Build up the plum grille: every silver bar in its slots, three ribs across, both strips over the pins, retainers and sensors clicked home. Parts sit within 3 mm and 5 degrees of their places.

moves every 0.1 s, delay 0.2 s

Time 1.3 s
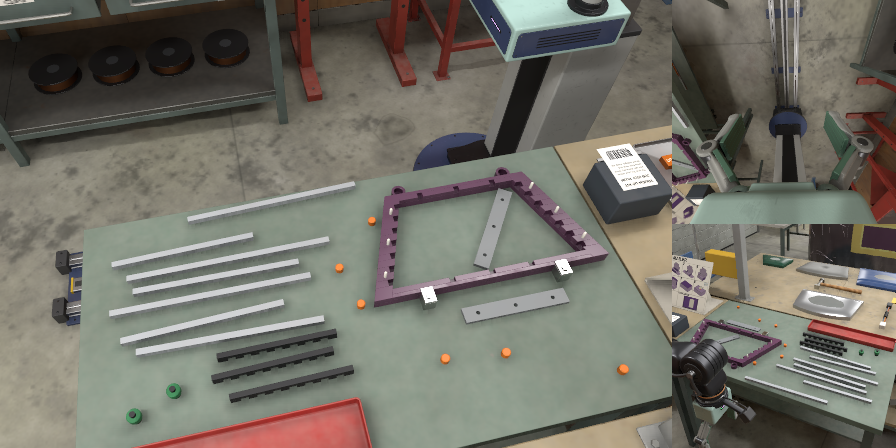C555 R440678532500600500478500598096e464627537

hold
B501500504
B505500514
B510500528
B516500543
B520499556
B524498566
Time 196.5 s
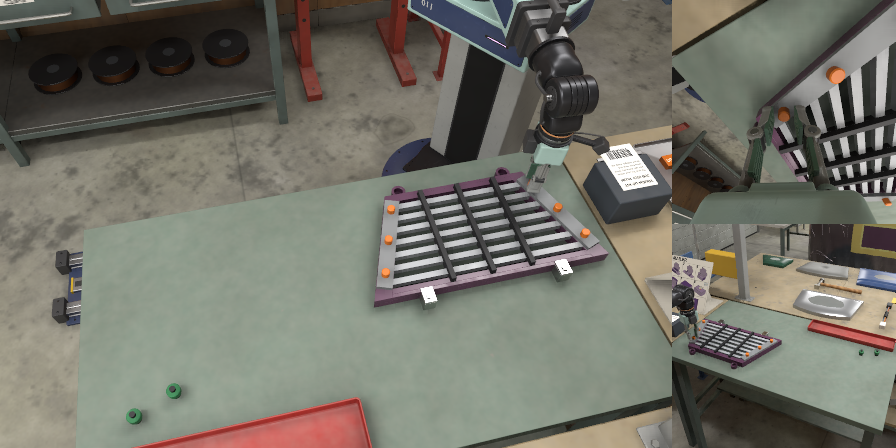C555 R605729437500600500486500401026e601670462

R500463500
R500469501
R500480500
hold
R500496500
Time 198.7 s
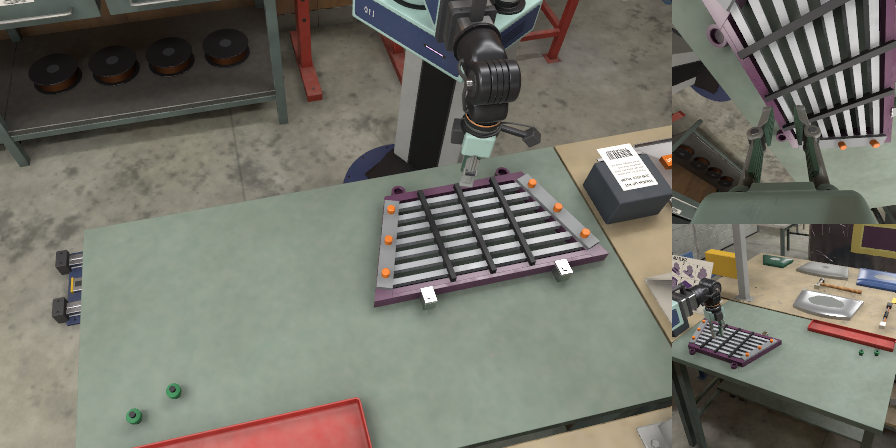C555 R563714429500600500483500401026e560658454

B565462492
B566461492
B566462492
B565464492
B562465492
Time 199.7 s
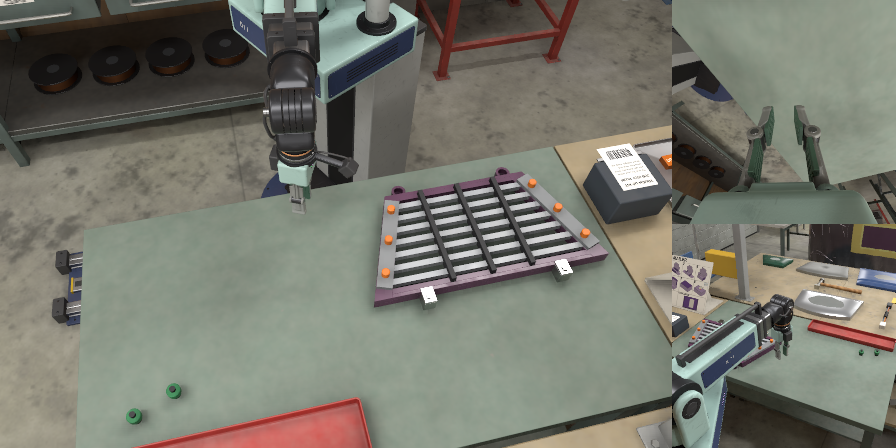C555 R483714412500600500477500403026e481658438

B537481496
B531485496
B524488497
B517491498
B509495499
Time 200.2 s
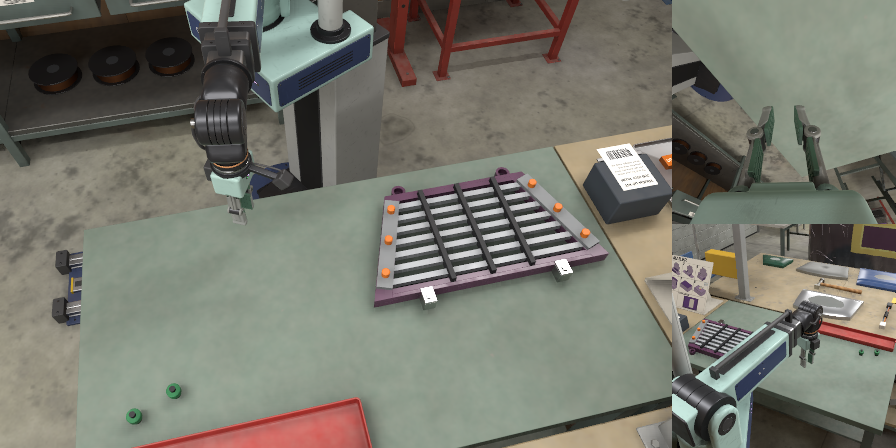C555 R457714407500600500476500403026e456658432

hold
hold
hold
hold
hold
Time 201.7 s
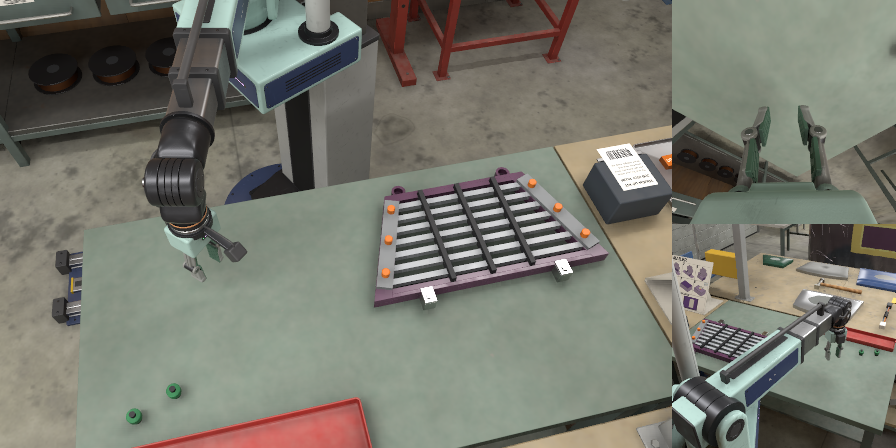C555 R444717377500600500445500417036e445660405

R482507426500524500500
R482508427500524501500
R482512429500523501500
R483516435499522501500
R486520446499518500500
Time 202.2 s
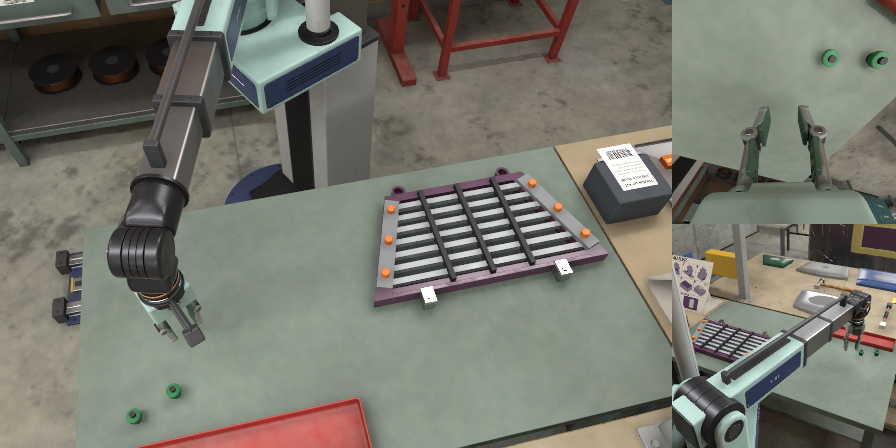C555 R436720347500600501419500441036e438663371

R490521460499513500500
R494516476500508500500
R497510488
hold
hold
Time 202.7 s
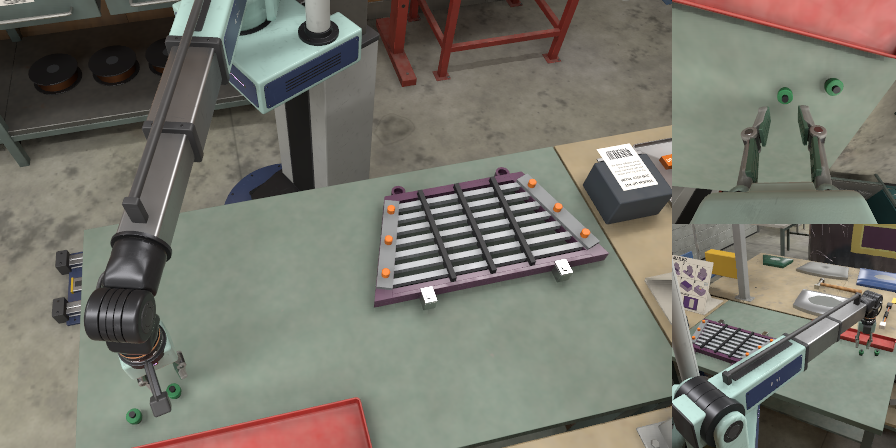C555 R432727331500600500410500456036e434669356

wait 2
R500505499
R501511499
R501517499499500500500
R501520499
R501519500
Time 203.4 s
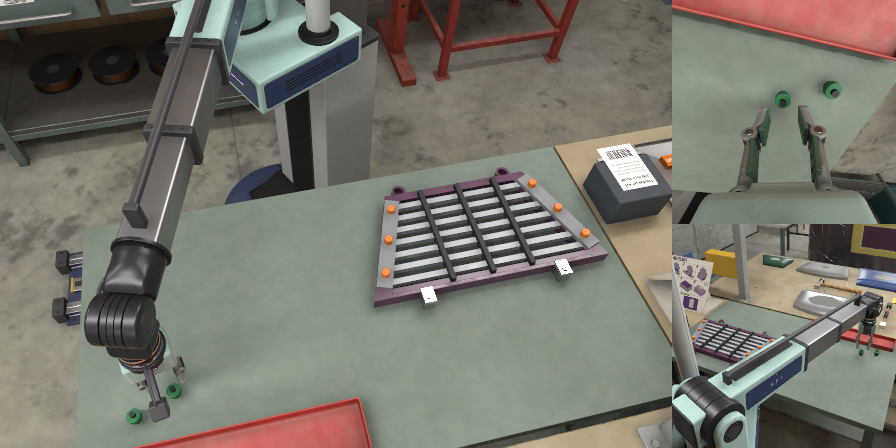C555 R432728331500600500410500456036e434670356

R501517500
R500512500
hold
hold
hold
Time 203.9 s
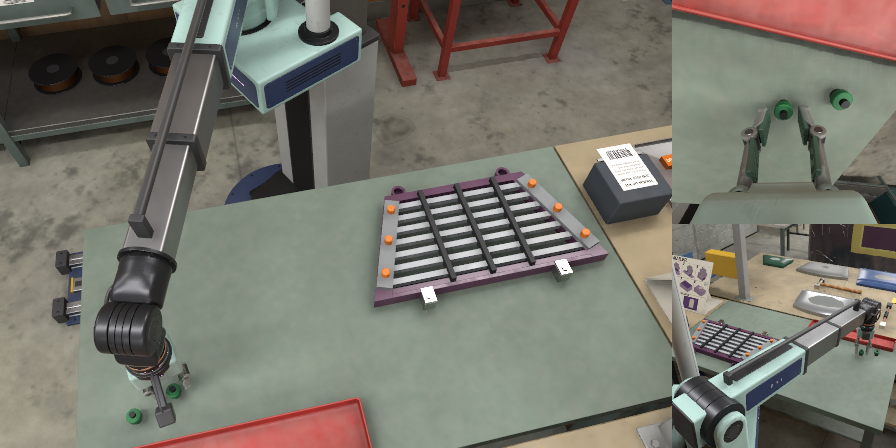C555 R433735331500600499410500456036e434677356

R500500500500501500464
hold
hold
hold
hold
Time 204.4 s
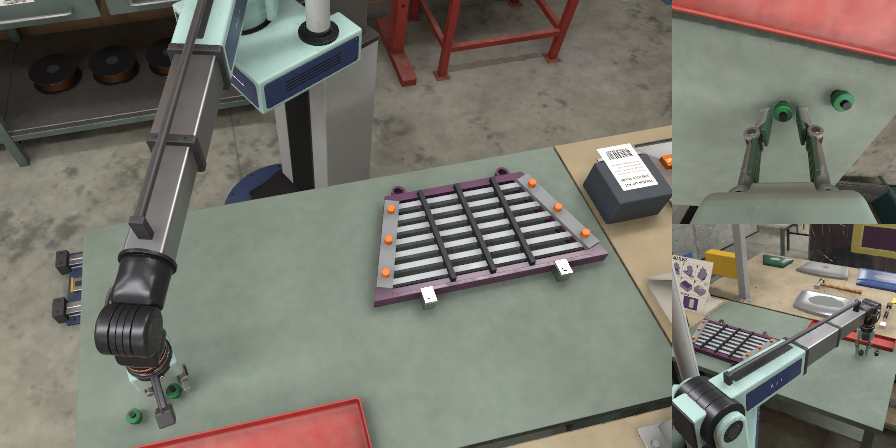C555 R432736331500600499410500457024e434677356

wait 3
R500487500
R500475500
R500464500
R500463500
R500473500
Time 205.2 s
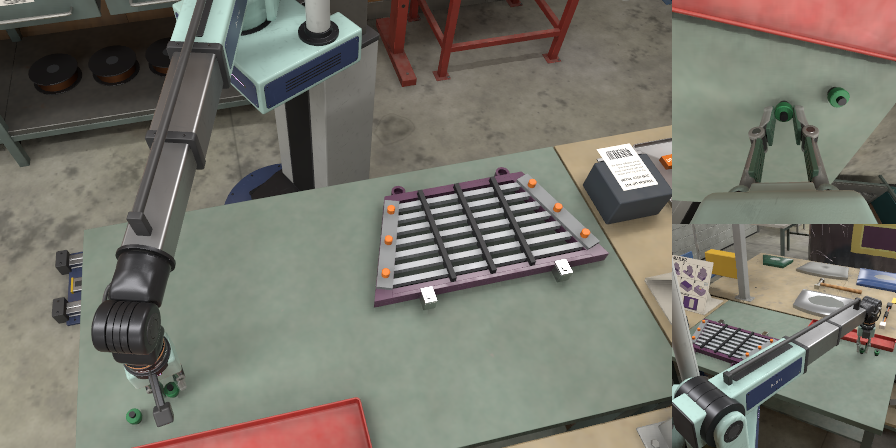C555 R432731331500600499410500457023e434674356

R500484500
hold
hold
hold
hold
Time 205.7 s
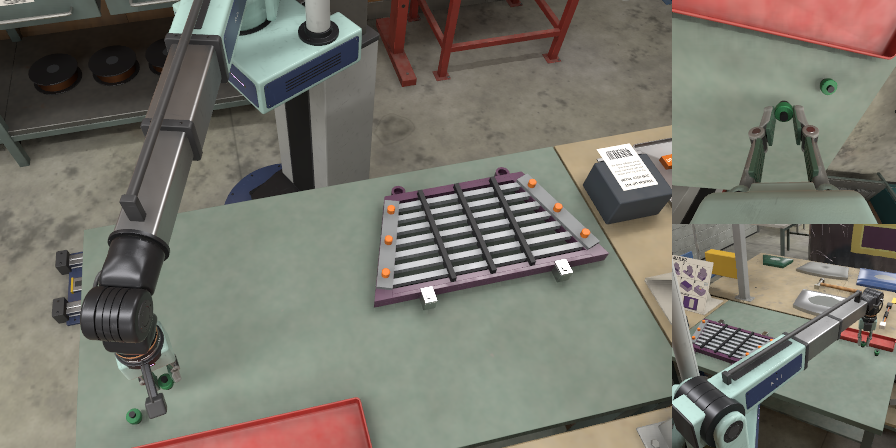C555 R432723331500600499410500457023e434666356

R509495508
R518490518
R531486533500502500500
R541485544
R547487551500503500500
R552490555500503499500
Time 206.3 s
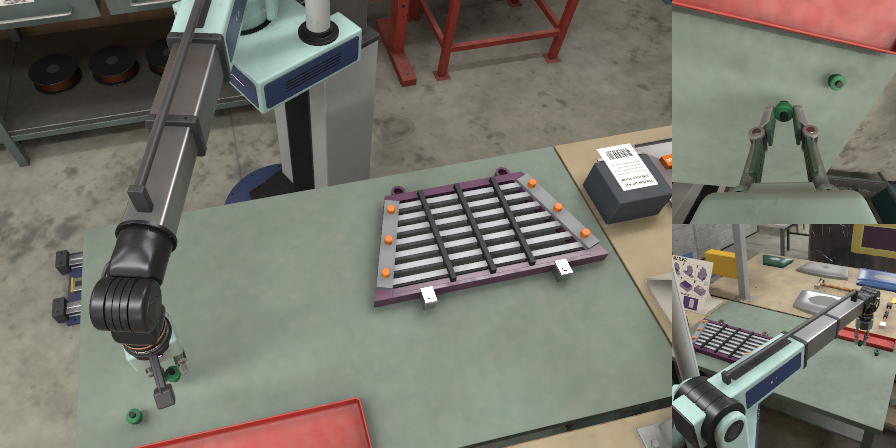C555 R437721335500600499409499458023e438664360

R553494556500504499500
R553496556
R553498556501504500500
R553499556
R553500557501504500500
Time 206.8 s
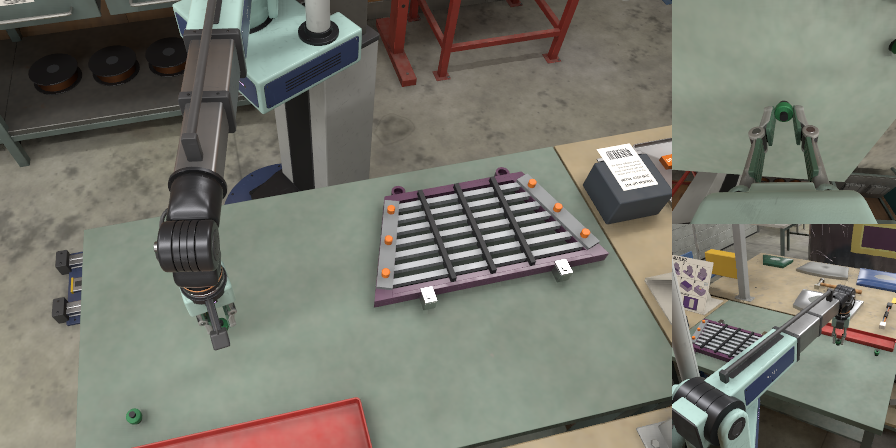C555 R456717355500600499408500461023e455661380

R553500557500503499500
R553500557500504499500
R553500557
R553500556500503500500
R553500556500503500500
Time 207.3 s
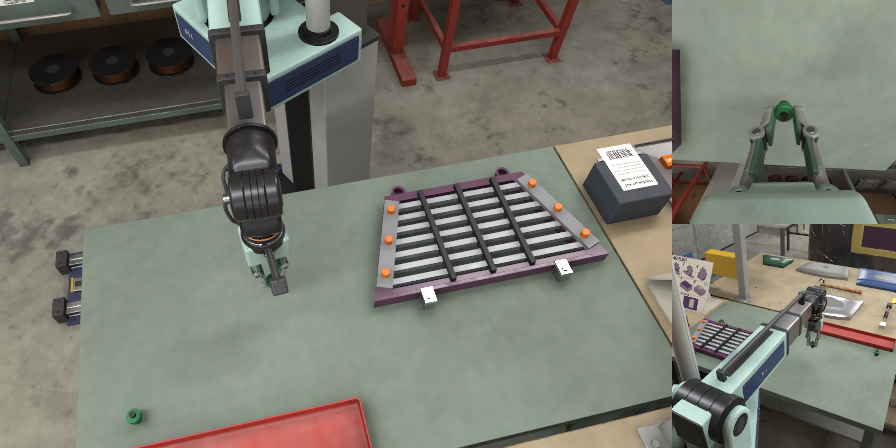C555 R476717376500600499406500466023e472661401

R553500556501504499500
R553500557501504499500
R553500557501504499500
R554500557
R554500557500503500500
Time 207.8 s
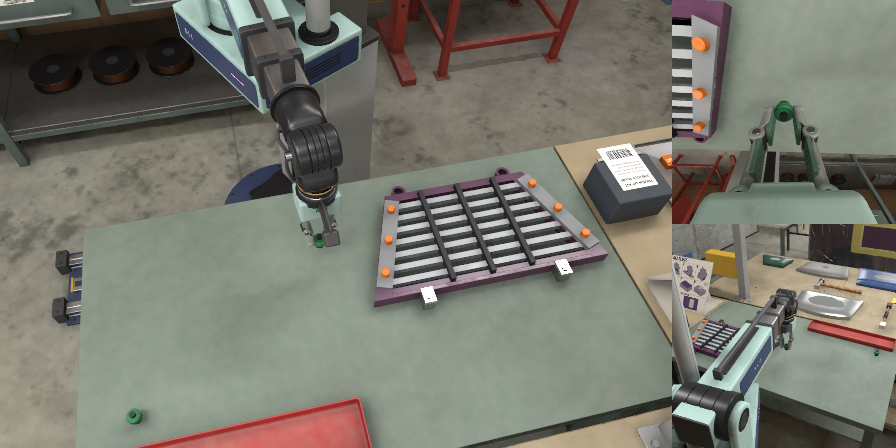C555 R496717397500600499405500470023e488661421

R553500556500503500500
R553501556500504499500
R552503556501504499500
R550509553501503499500
R546516549501503499500
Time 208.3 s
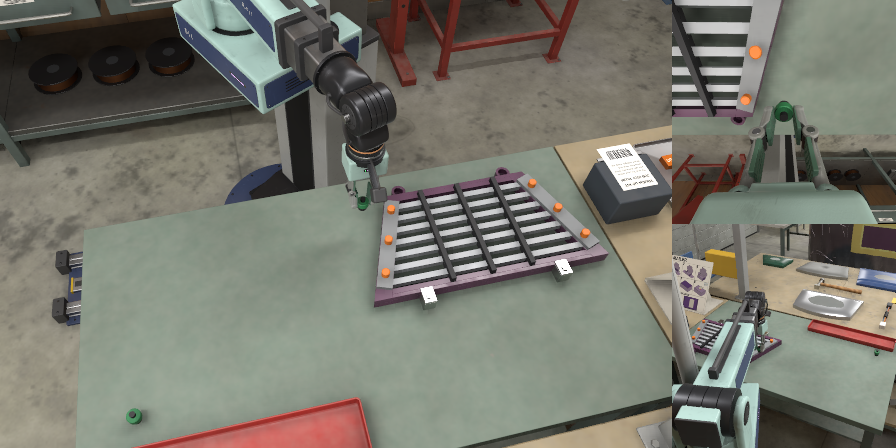C555 R519717421500600499403499475023e507661444

R537523539
R526526528
R515521516
hold
R503505503
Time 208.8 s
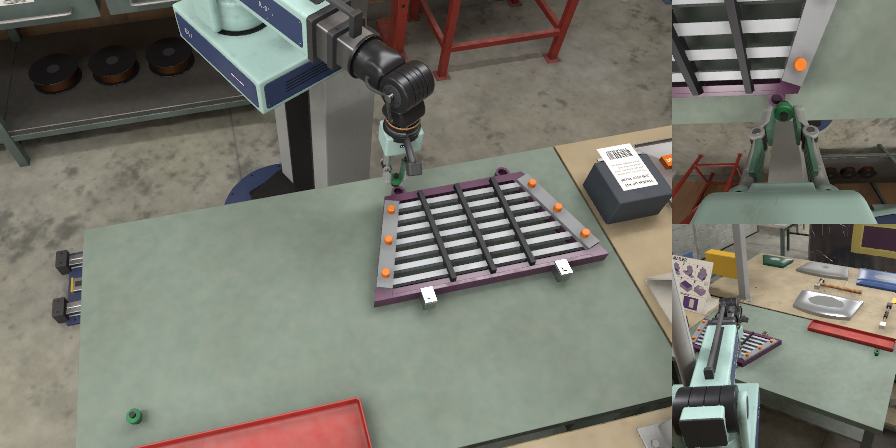C555 R533723436500600499402500478023e517665455

hold
hold
hold
R500505500
R500510500
R500514500
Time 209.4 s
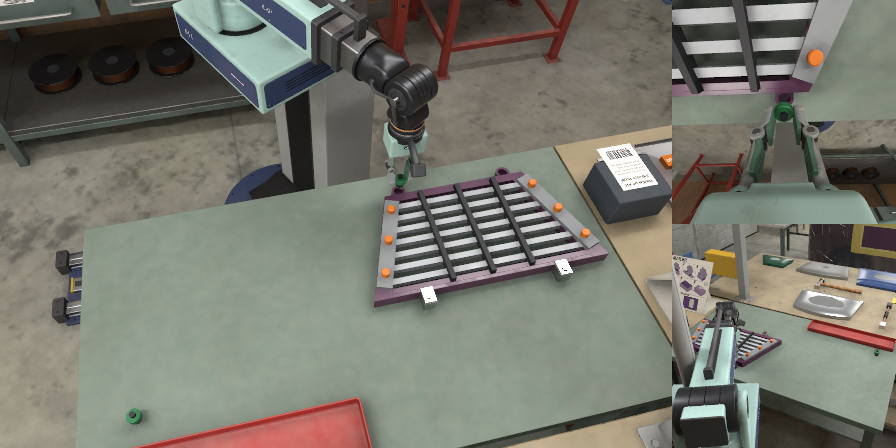C555 R535726438500600500402500478023e518668457

R500516500
R500516500
R500516500
R500515500
R500513500
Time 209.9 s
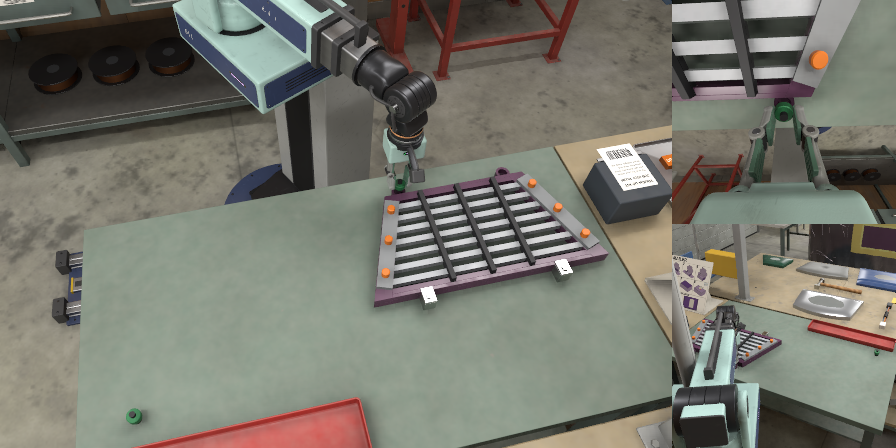C555 R535731438500600500402500478023e518672457

R500509500
hold
hold
hold
R500501500
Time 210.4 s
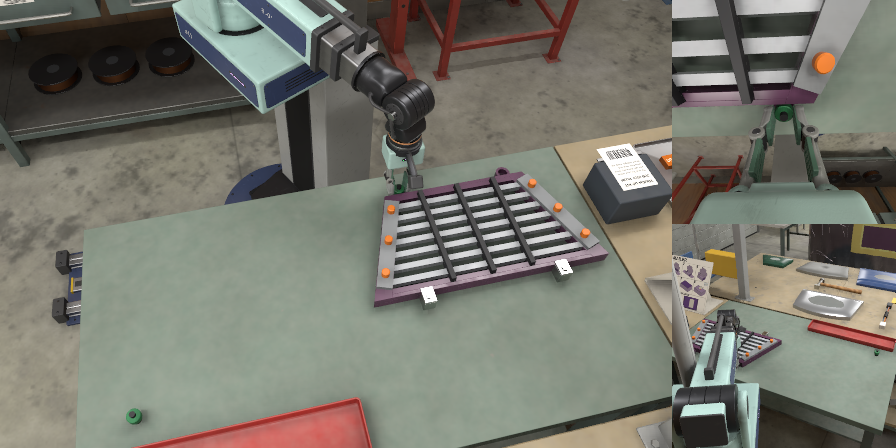C555 R535735438501600500402501478023e518675456

R500499500
hold
hold
hold
hold
R500499500500500500514
R500499500500500500510
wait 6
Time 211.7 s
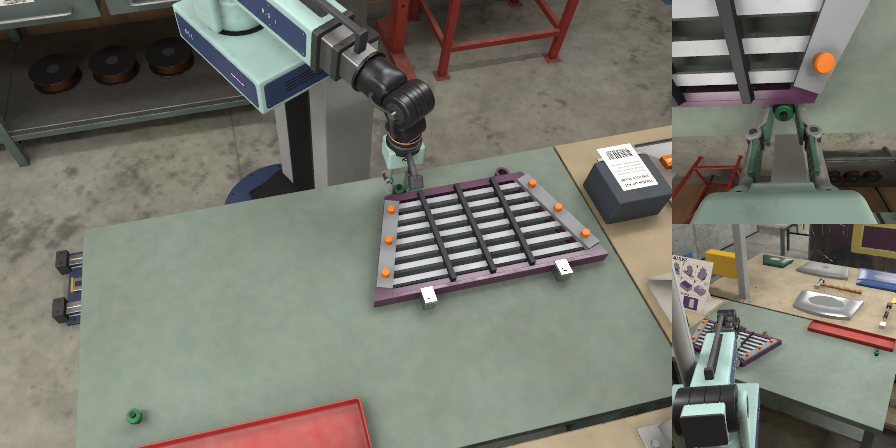C555 R535734438501600500402501478033e518675457

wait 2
R500488500
R499476499
R494465494
R487462487500500500503
R474469474
R462479462
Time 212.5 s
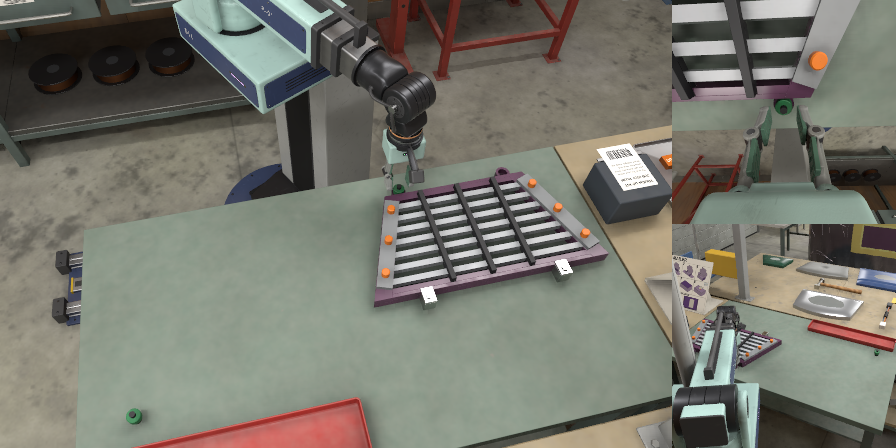C555 R535729438501600500402501478033e517670456

R453489453
R449495448
R448498447
R447500447
R447500447
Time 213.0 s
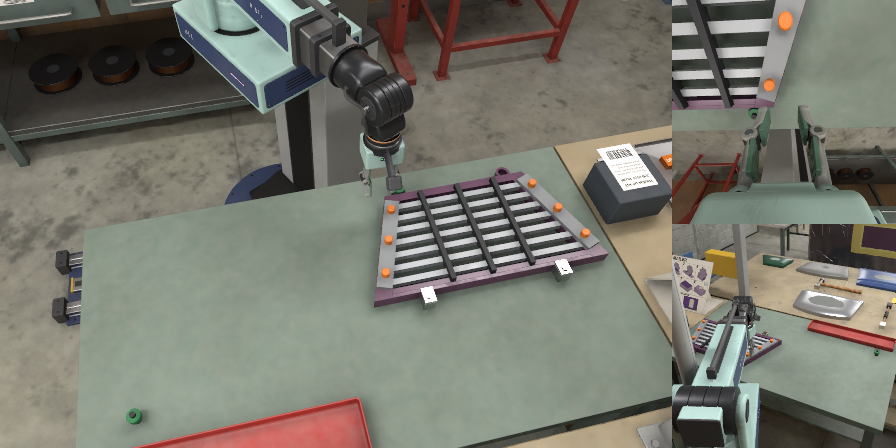C555 R522721425501600500402501478036e507663445

R447500447
R447500447
R447500446
R447501446
R447501446
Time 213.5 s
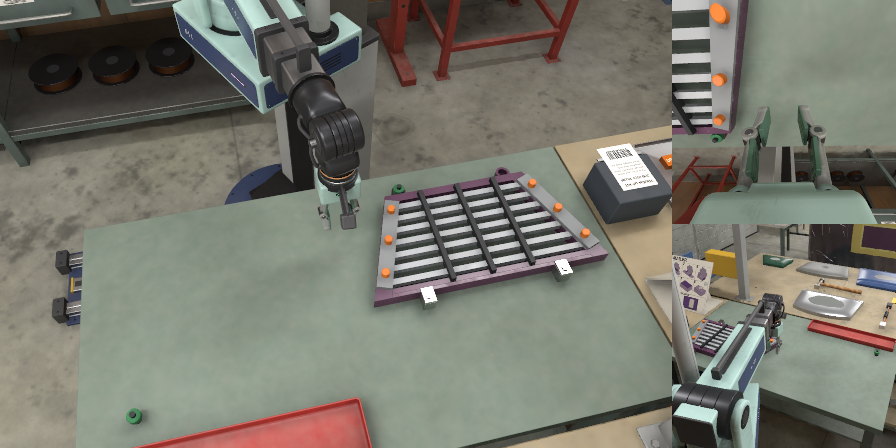C555 R502720404501600500402501478036e491663427

R447501447
R447500447
R447500447
R447500447
R447500447
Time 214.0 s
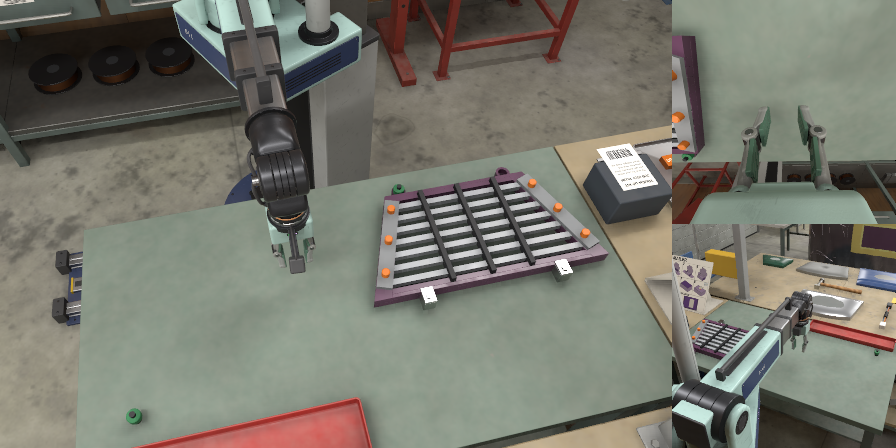C555 R481721384501600500402501478036e475663409

R447500447
R447500447
R447500446500500501500
R447500446
R447500446
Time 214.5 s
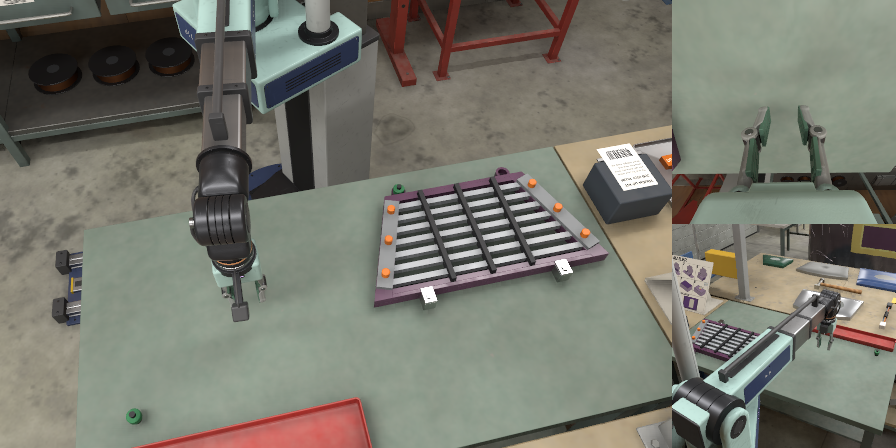C555 R461720364501600500402501478036e459663389

R447500447
R447500447
R447500447
R447502447
R449506449499500501500
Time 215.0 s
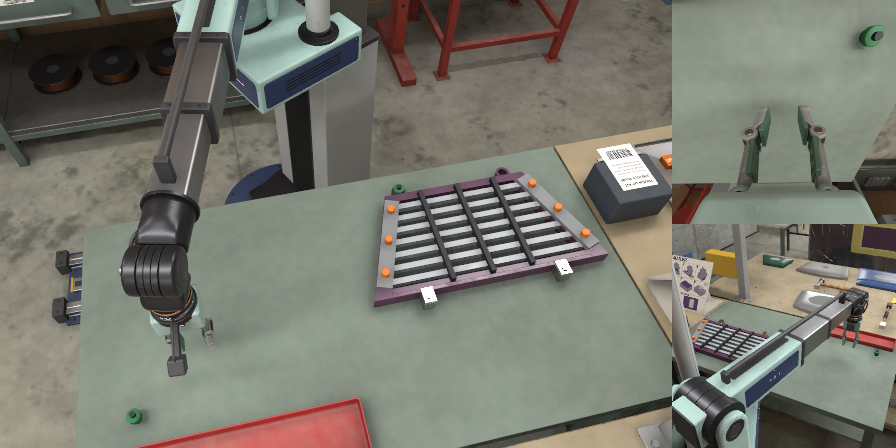C555 R441720344501600500402501478036e442663369

R453511452
R461516461
R471519471
R482515482
hold
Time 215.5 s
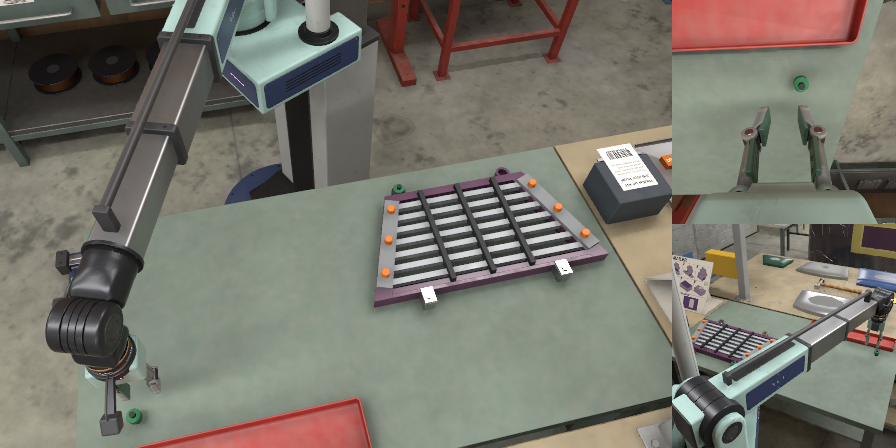C555 R422723325500600500402500478036e425666350

R497504496
hold
hold
hold
R500506500
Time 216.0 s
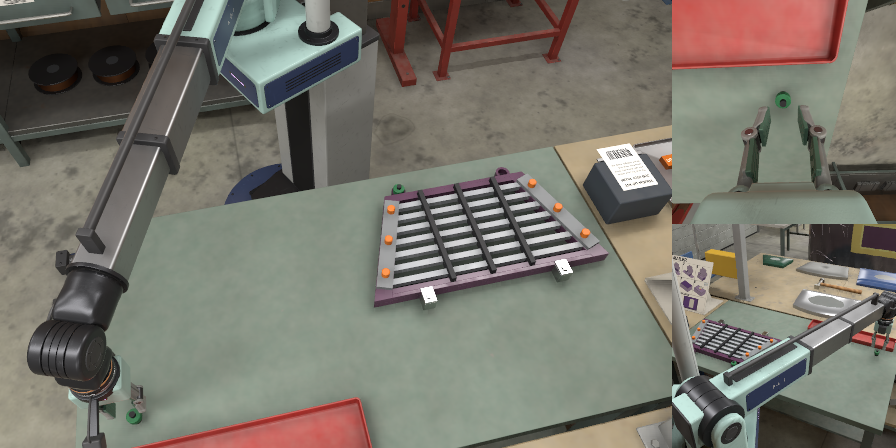C555 R418727320500600500402500478036e421669345

R500511500
R500517500
R500520500
R500519500
R500517500
R500512500
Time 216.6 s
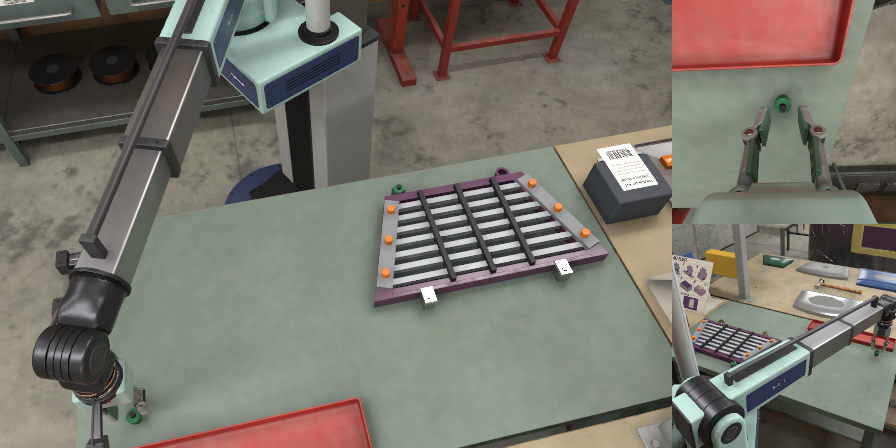C555 R418731320500600500402500478036e421673345

hold
hold
hold
R500500500500500500464
hold
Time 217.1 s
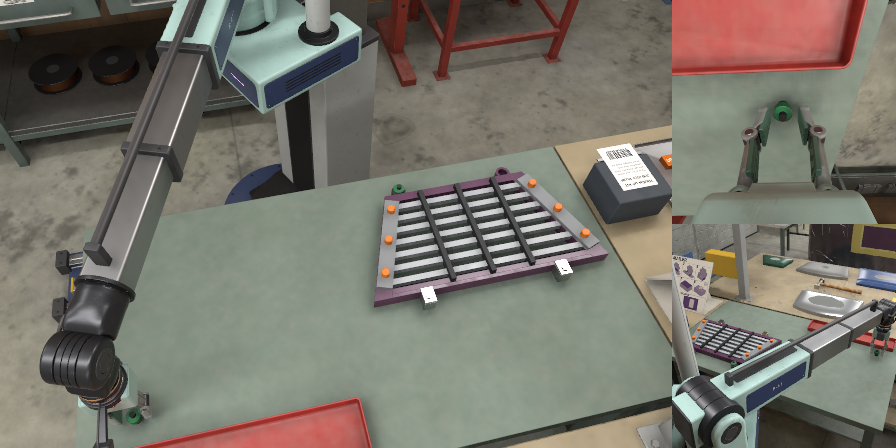C555 R418736320500600500402500478036e421677345

hold
hold
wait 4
R500487500
R500475500
R500464500
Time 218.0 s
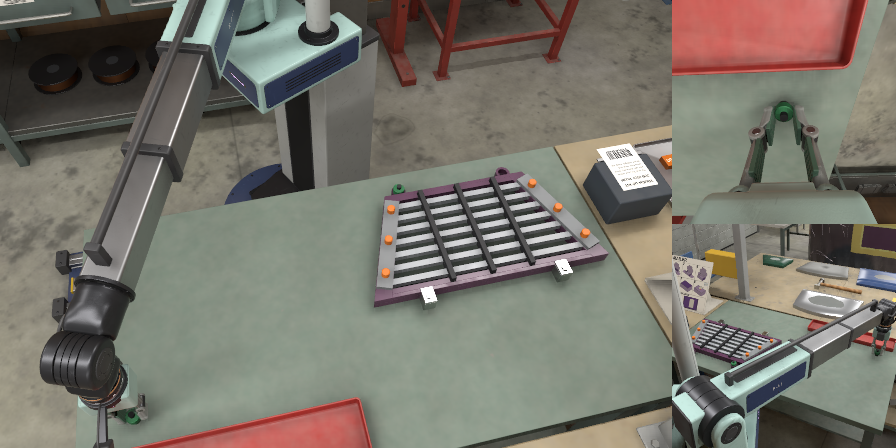C555 R418736320500600500402500478023e421677345

R500463501
R500472500
hold
hold
hold
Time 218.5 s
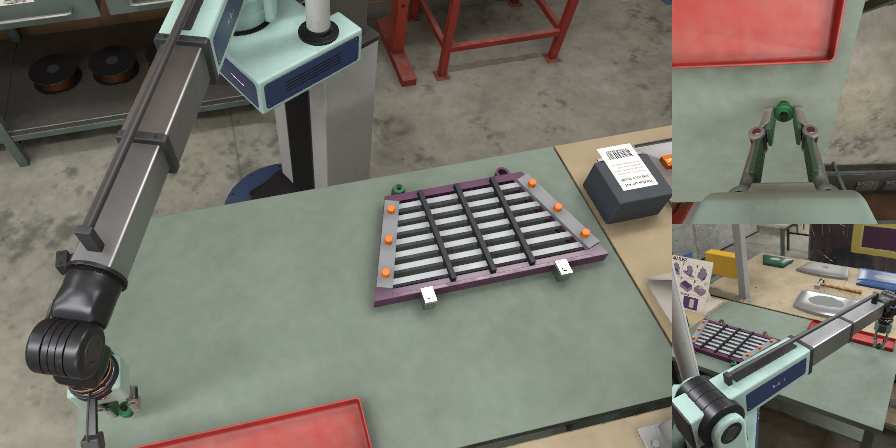C555 R418724321500600499402500478023e421666346

hold
hold
R510495507
R520491515
R536486527
R547485536
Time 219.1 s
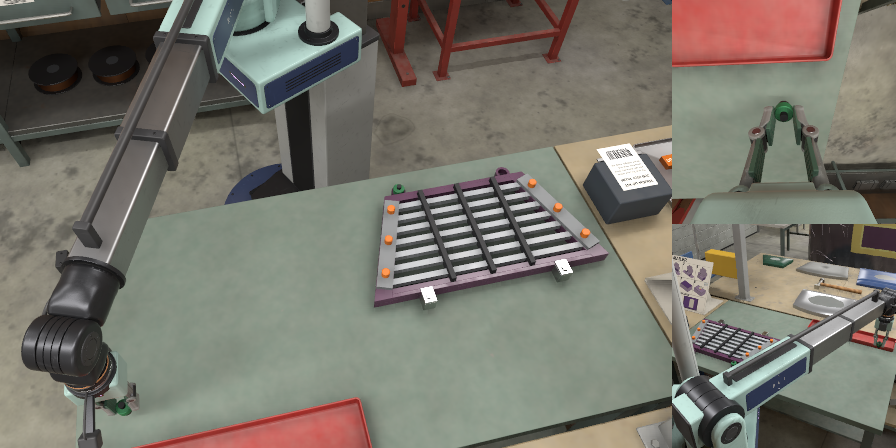C555 R418723321500600500402500478023e422666346

R555487542
R559490545
R561494546
R562496547
R562498547
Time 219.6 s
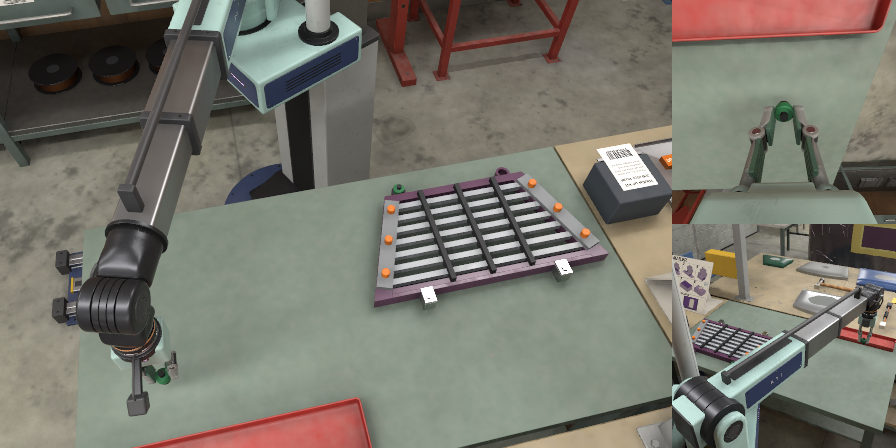C555 R437718335499600499402499478023e441661362

R561499547
R561500547
R562500546
R562500546
R562500546
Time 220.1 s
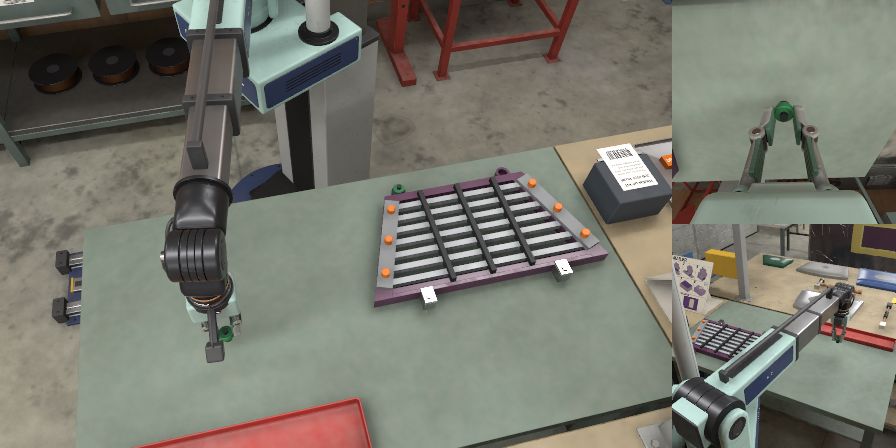C555 R458717351499600499402499478023e457661376

R561500547
R561500547
R561500547
R562500547
R562500547
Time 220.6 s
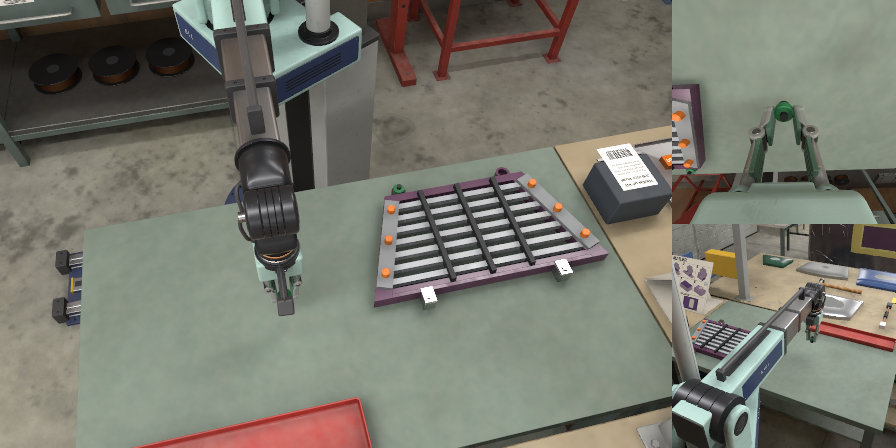C555 R482717368499600499402499478023e477661393

R562500547
R561500547
R561500546
R561500546
R562500546
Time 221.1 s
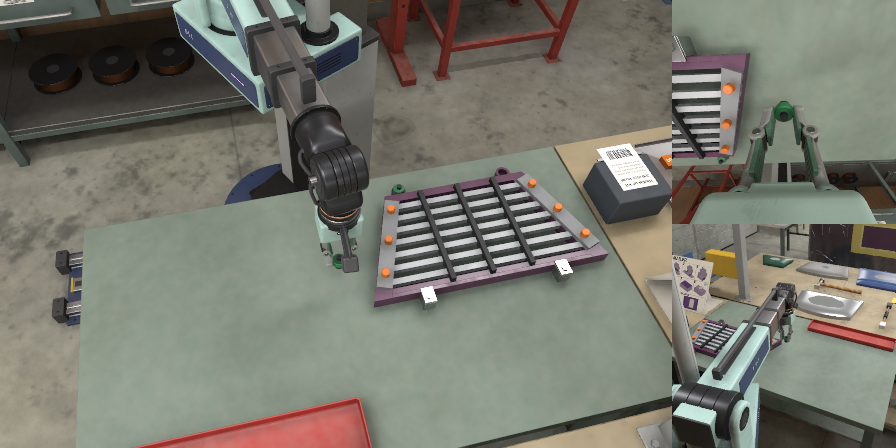C555 R508717388499600499402499478023e501661413

R562500547
R562500547
R561500547
R561500547501500499500
R561500547
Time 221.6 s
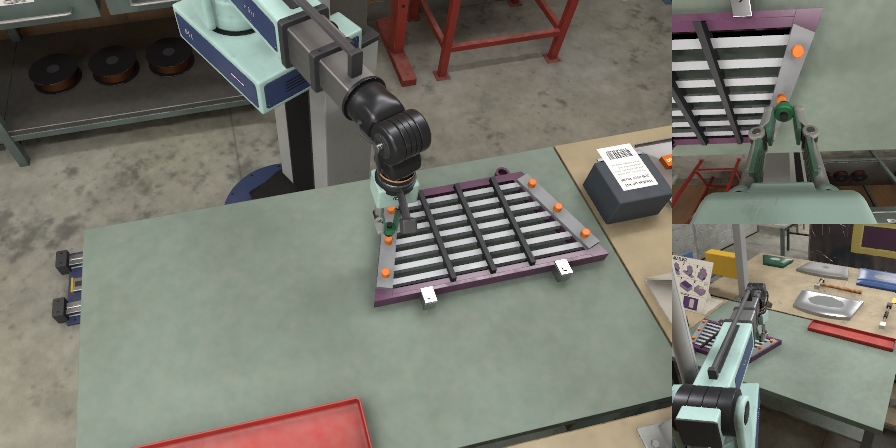C555 R529717403499600499402499478023e516661425

R562500547
R562500547
R562500546
R562500546
R561500546
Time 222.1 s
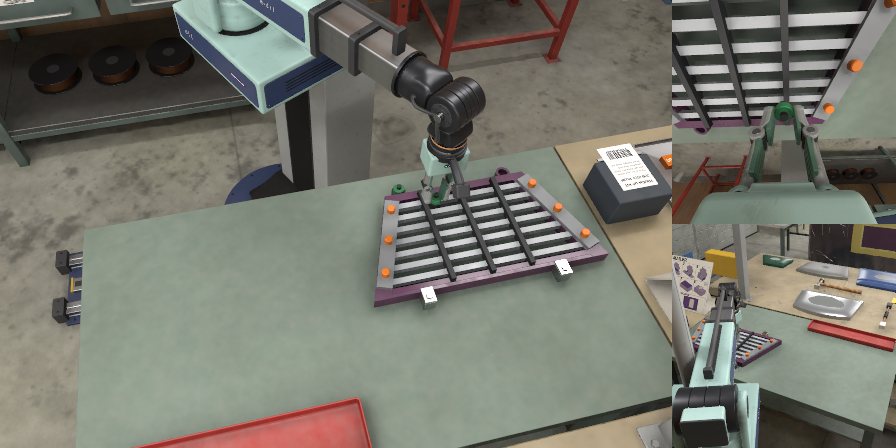C555 R555717423500600500402499478023e540661442

R562501547
R561503547
R558509544
R553515540
R542522532
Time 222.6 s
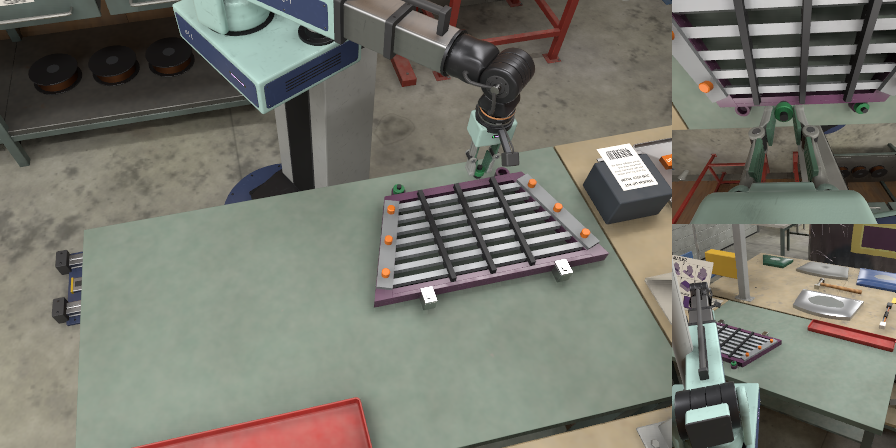C555 R576717439500600500402500478023e556661453

R530526523
R517521514
hold
hold
hold
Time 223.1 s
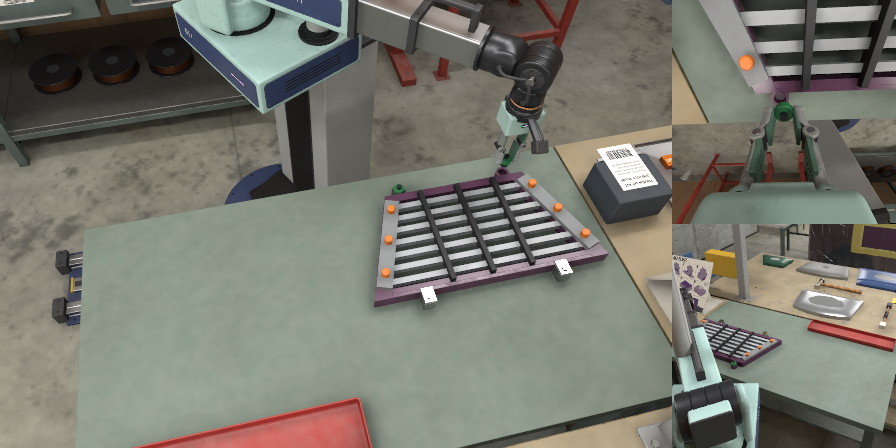C555 R592725450500600500402500478023e570667463

hold
hold
R500505500
R500510500
R500515500
R501516500
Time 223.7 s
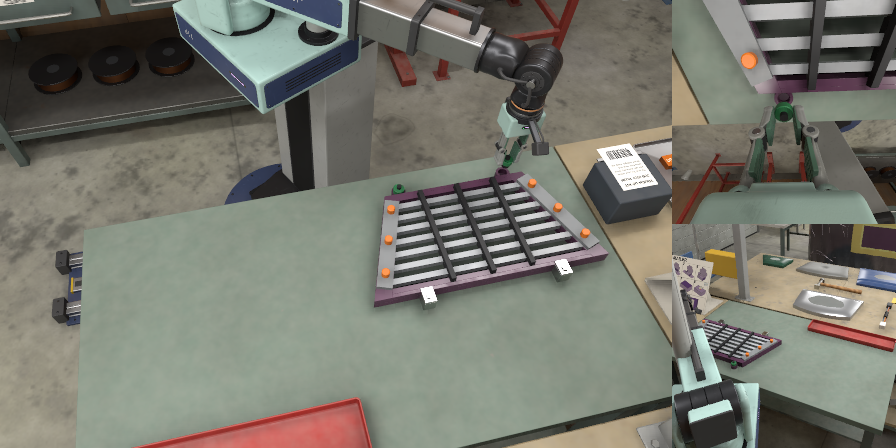C555 R593727451500600500402500478023e571668463

R501516499
R500516500
R500515500
R500513500
R500509500
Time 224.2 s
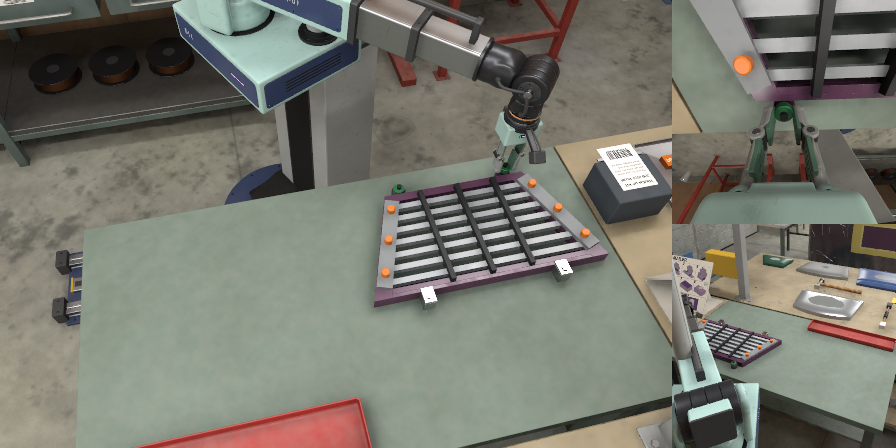C555 R593733451500600500402500478023e571673463

hold
hold
hold
R500502500
R500500500500500500500
R500499500
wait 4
R500499500500500500514
R500499500500500500510
hold
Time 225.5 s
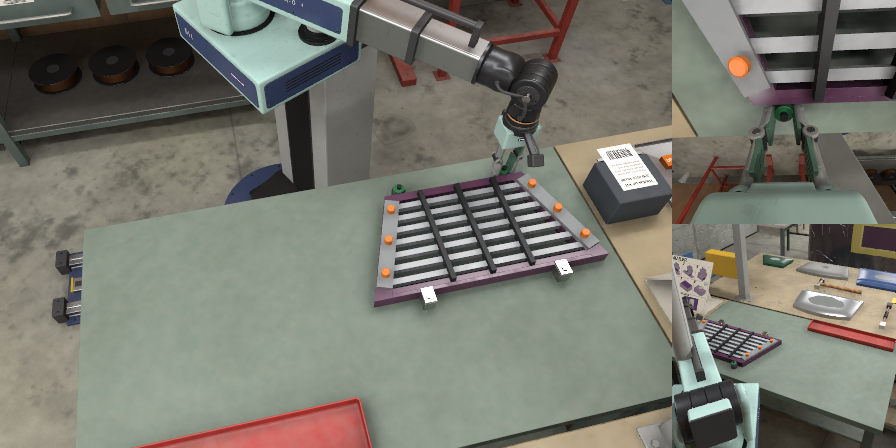C555 R593735451500600500402500478023e571675463

hold
hold
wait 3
R500488500
R499474500
R495455502
